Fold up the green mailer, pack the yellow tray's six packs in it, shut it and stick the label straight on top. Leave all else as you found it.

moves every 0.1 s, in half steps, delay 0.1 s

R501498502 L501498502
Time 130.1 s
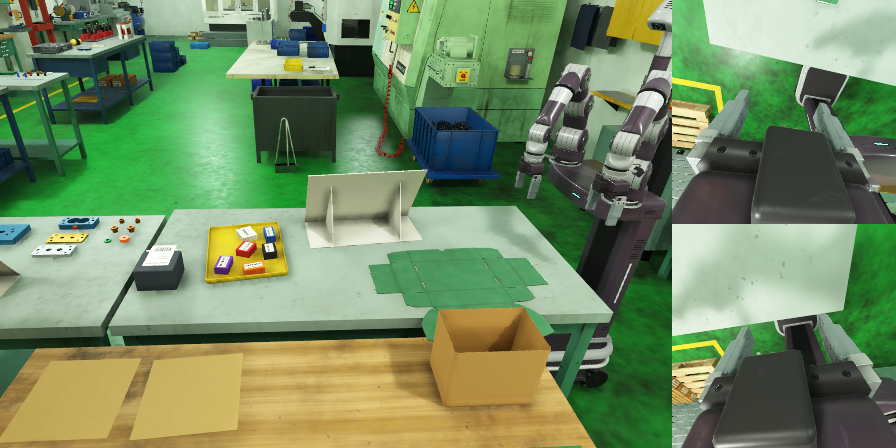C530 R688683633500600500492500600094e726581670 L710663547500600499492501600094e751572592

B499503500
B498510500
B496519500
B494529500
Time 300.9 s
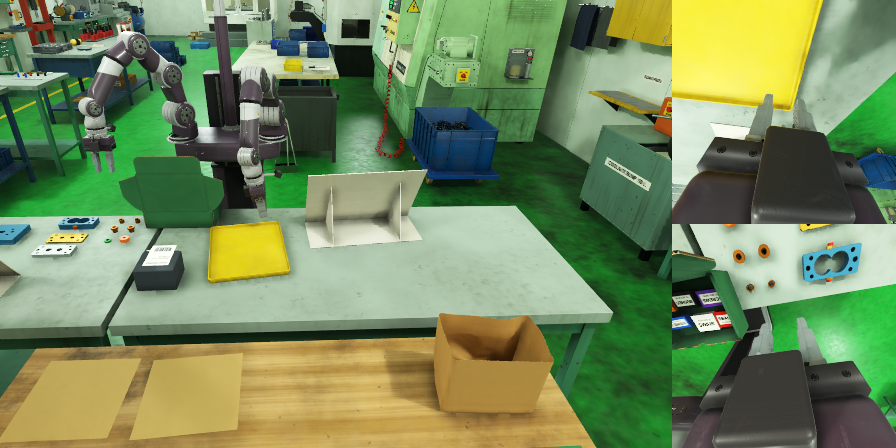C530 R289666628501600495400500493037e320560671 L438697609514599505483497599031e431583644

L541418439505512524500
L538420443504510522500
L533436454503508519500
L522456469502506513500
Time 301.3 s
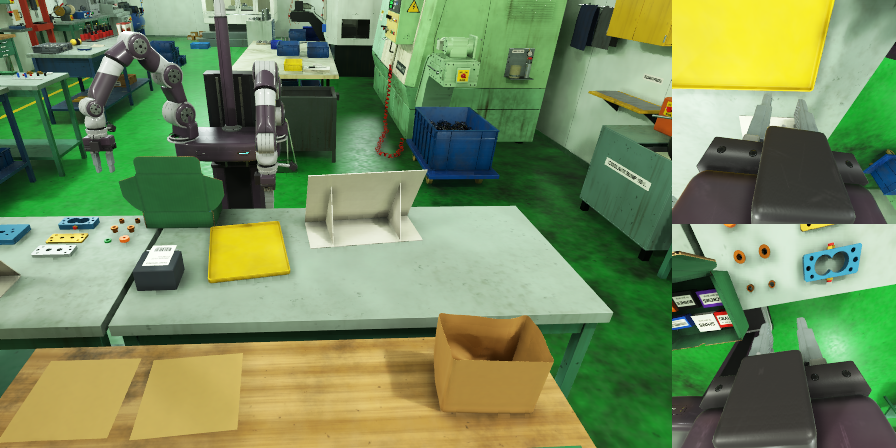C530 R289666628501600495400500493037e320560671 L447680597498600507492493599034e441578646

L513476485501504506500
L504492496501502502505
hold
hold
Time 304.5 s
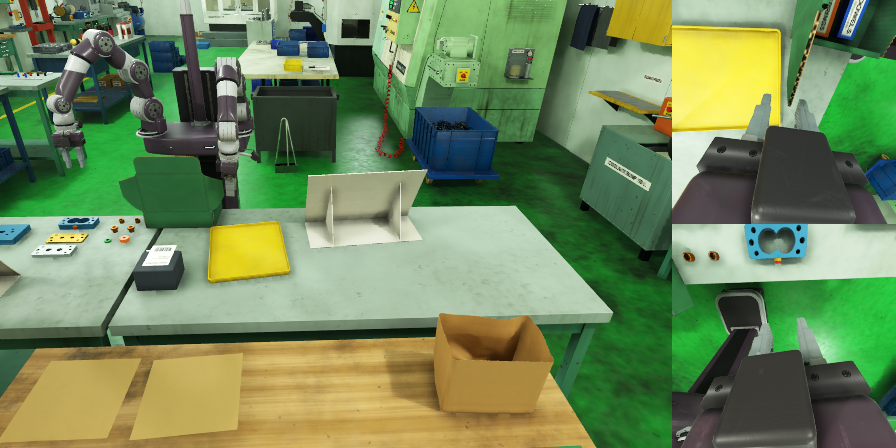C530 R257667639502600496403501474037e282561685 L410676610494599509494491599036e405579661

R602520422503414496500
R603520420503412496500
R603518420504412494500
R602518422504412494500 L501498502
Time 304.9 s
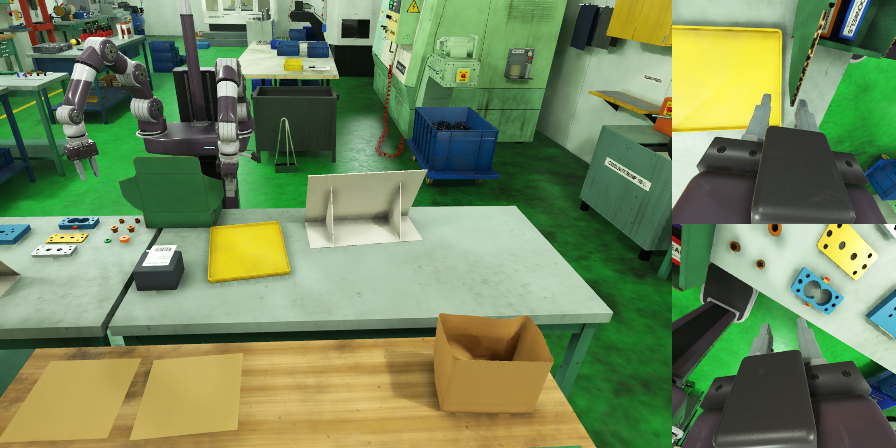C530 R278672623505600502436505423037e288566673 L410677610494599509494491599036e405579661

R602520422502412495500
R600520423502416495500
R581516437500432496500
R556510456498452496500
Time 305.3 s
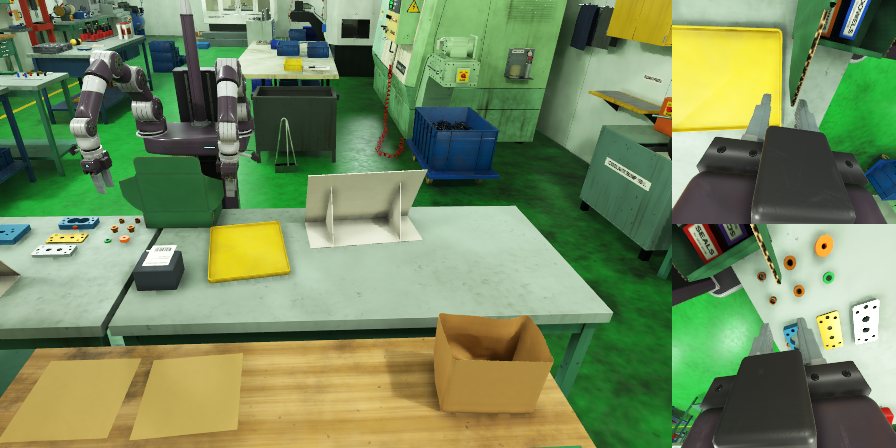C530 R299676607505599509491509401037e298575659 L410677610494599509494491599036e405579661

R530504479498474496500 L499498503
hold
hold
hold
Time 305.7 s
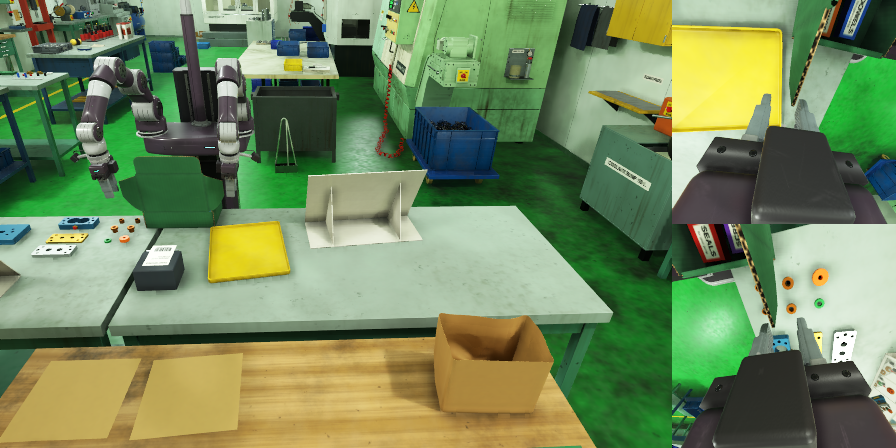C530 R304678603505599510508509401037e302579654 L410677610494599509494491599036e405579661

hold
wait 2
L497498504
R499498503
hold
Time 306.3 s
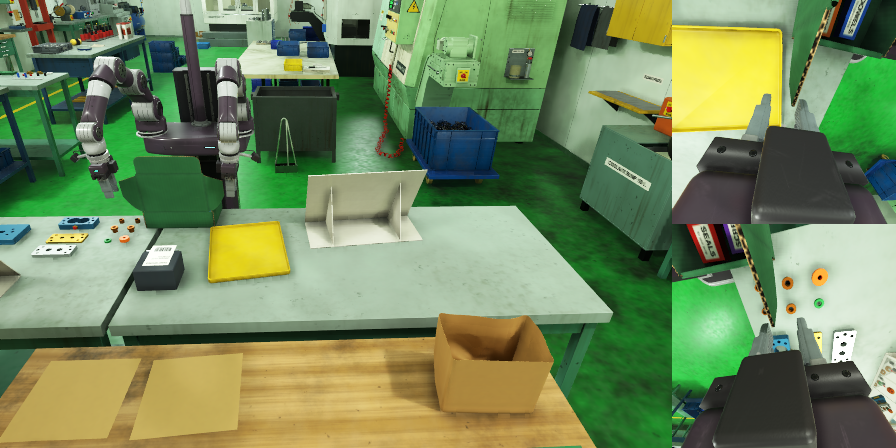C530 R304678603505599509507509401037e302579655 L410677610494599509494491599036e405579661

R499498503
hold
hold
R526498512 L478498504
R551498517500502500486 L455498504500502500486
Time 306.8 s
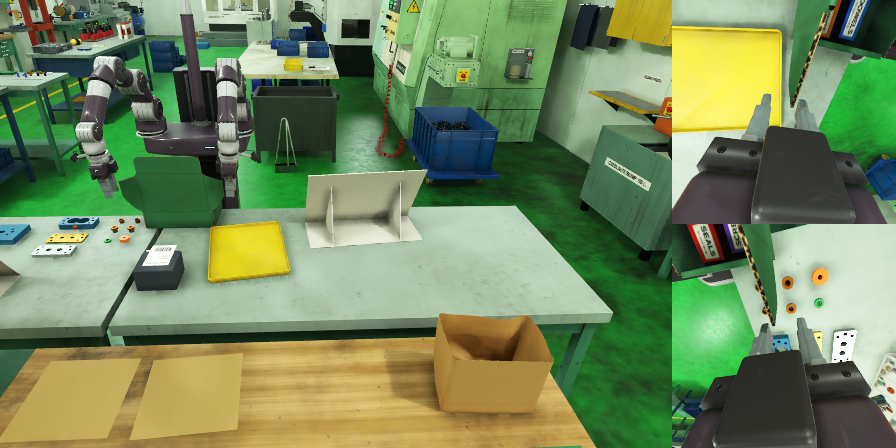C530 R304678603505599509507509401037e302579655 L410677610494599509494491599036e405579661

R556498514 L450498503
R545498509500502500465 L459498503500502500478
R527498504 L474498502
hold
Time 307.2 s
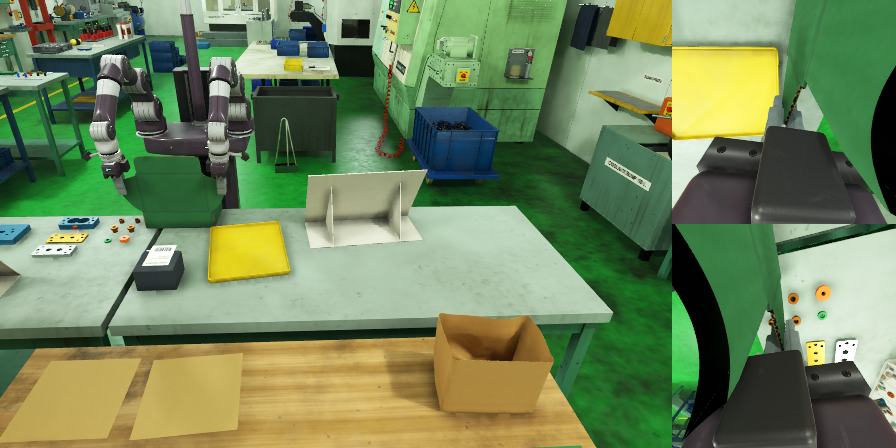C530 R313678606504599509506509401007e306578656 L402677610495599509495491599007e400579661

hold
R514498502500502500500 L484498504500498500500
R515498508501514502500 L485498510501484497500
R514496515500532504500 L484498517500468496500
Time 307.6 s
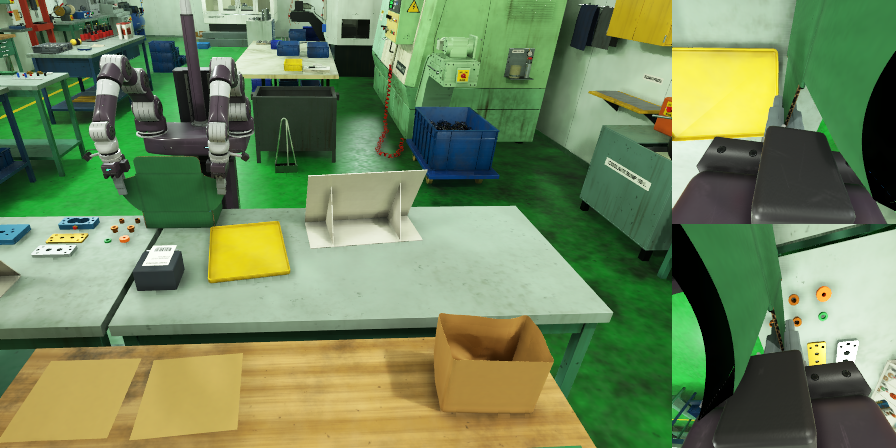C530 R313678606506599509504509401006e306578656 L401677610494599508494491599006e401579661

R517496525499552507500 L481496525501448493500
R521496532499568507500 L478496531501432493500
R524496535500578509500 L475496535503422492500
R526496534500582509500 L471498532502418490500
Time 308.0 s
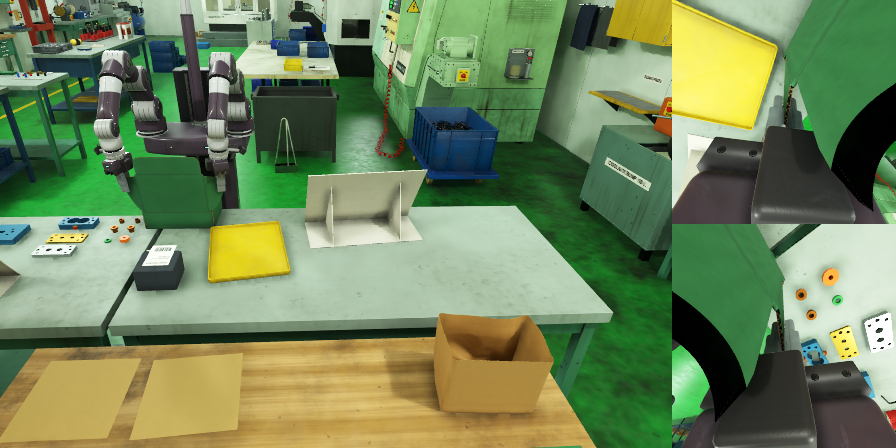C530 R315677611505600507463509407007e307575659 L399676615494600506454492588006e400575664

R529498530500582509500 L470498529502416490500
R532498529500584509500 L466498526502416490500
R534498523500584509500 L464498522503414492500
R536498518500584509500 L462500519503414492500
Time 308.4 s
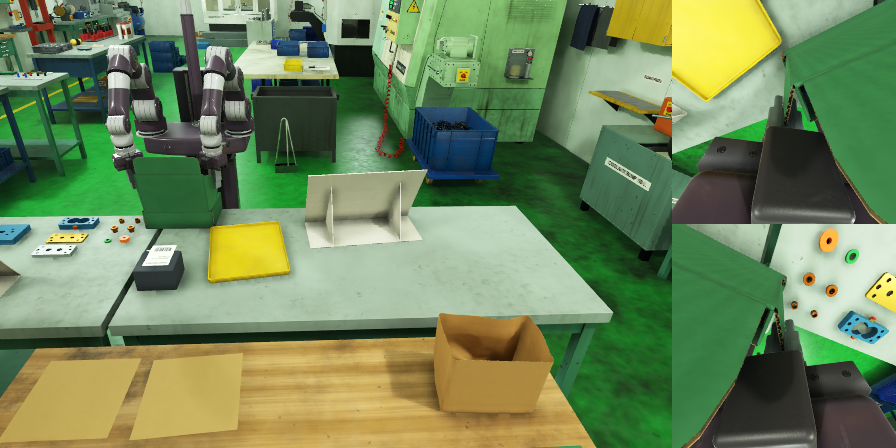C530 R321676617503600504416505446006e310571664 L393675620498600504411496546006e396571668

R536500513501580506500 L464500513503420492500
R531500509501570506520 L469500509502432495520
R517500507 L484500508501462497500
R503498510500504500521 L498498510501494502527
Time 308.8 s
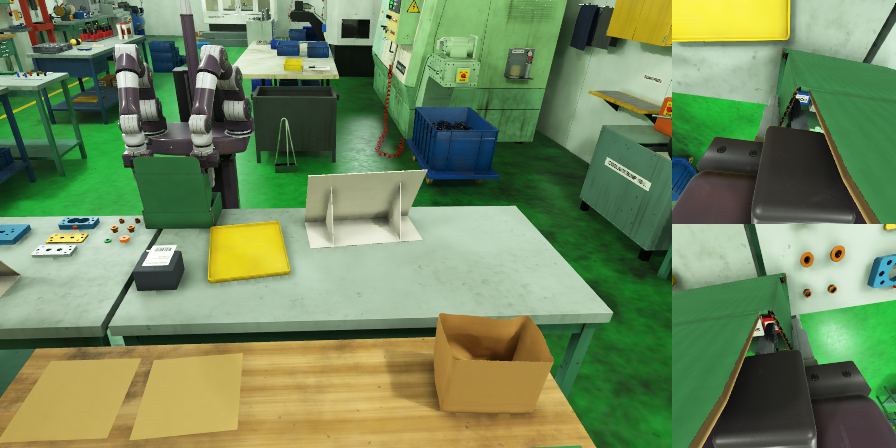C530 R327676619499600504400499496027e315570666 L386675622500600503400501494027e391570670

R493496521501486497500 L506496521501514502500
R487494536501482497495 L509494536501518502496
R486492552499484498500 L511494553501516502500
R488486562499490498491 L518492563499510503488
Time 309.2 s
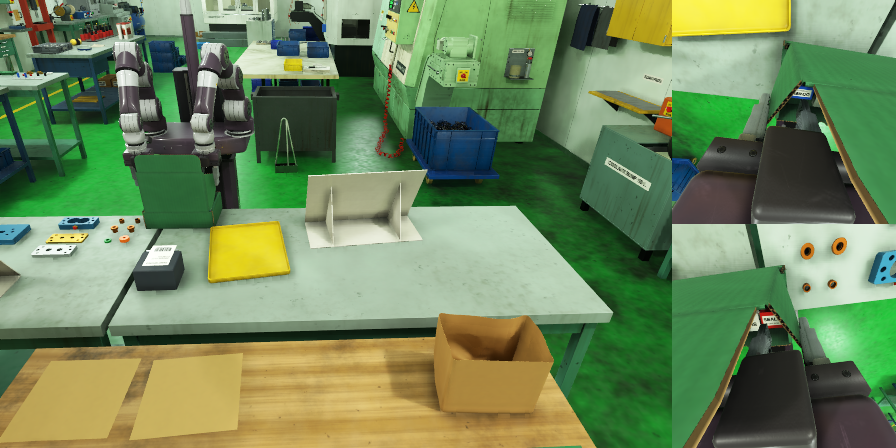C530 R326676624500600504401501487040e314568669 L387675627500600504400499502040e391568672

R505452551494496501500 L552488550496504509500
R525416528488502499493 L583486523492496520488
R538398510486504498500 L585482478485490532500
R545398500487506500492 L566480436479488542491
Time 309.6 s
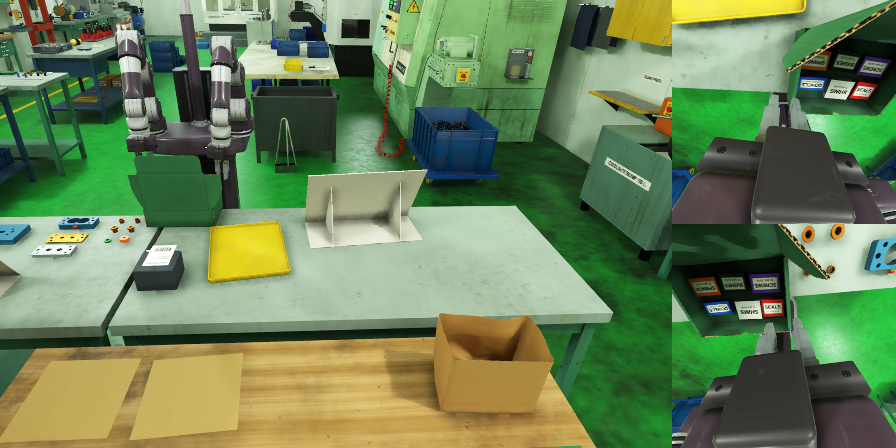C530 R327664633501600497401501485026e312560681 L398673635489599499401489503017e399564680

R547402483487506500500 L540478406476486546500
R550408466486506498493 L517478400476486546495
R553418449484506499500 L505480415480490537500
R554428437484506499496 L501486439484492526500
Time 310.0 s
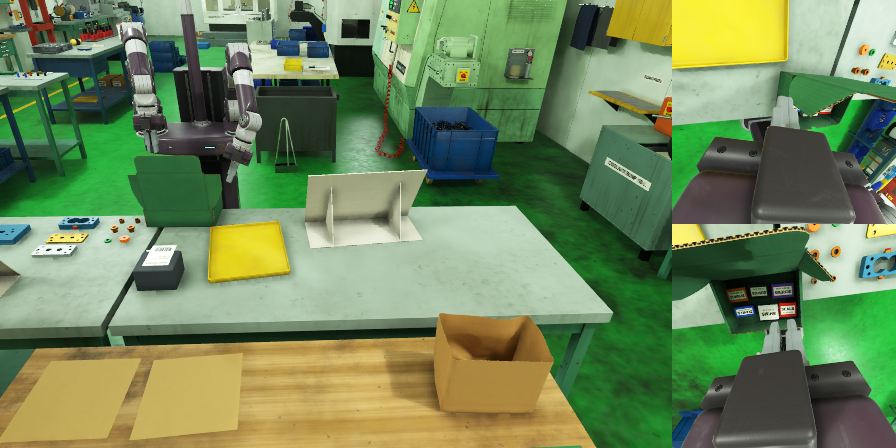C530 R338645628501599486401500489011e312555692 L406669617460590481409459498000e412568676

R551446423483506497500 L498490470491496513500
R542466414485504496495 L498496492
R529482423487504497500 L496498502498500501500
R517494445490504498500
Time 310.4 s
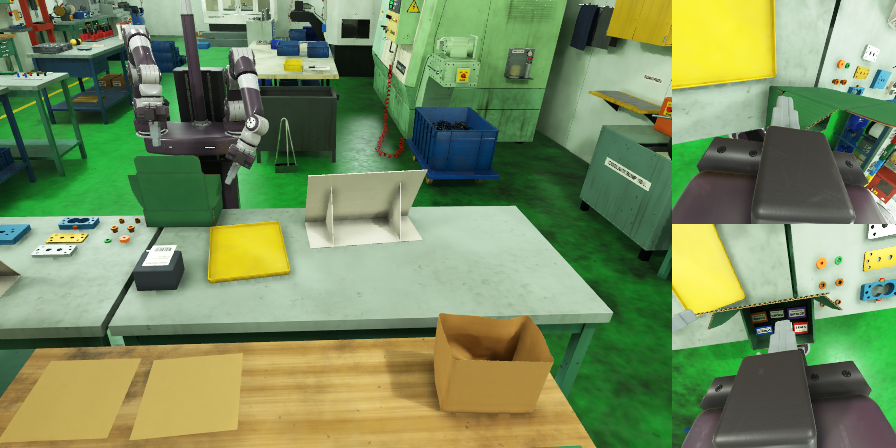C530 R348635612502597476400500493000e317557687 L407667611453585476413451499000e415572672

R509498469493502499500
hold
hold
hold
